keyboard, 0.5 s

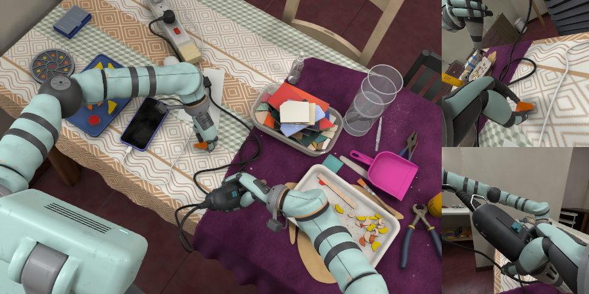R 69 1007 367, -73 66 -16, -40 -23 89, 15, tips 9 14 106, 16 45 102, 4 36 94. L 33 1142 562, 0 100 -1, -64 1 77, 9, tips 12 -24 104, 13 -55 105, 6 -37 57. Base. Camera 1155, 6 90 44, 100 -7 0

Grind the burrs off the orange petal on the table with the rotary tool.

R> x14 L> d2 f2 s4 e28 x9
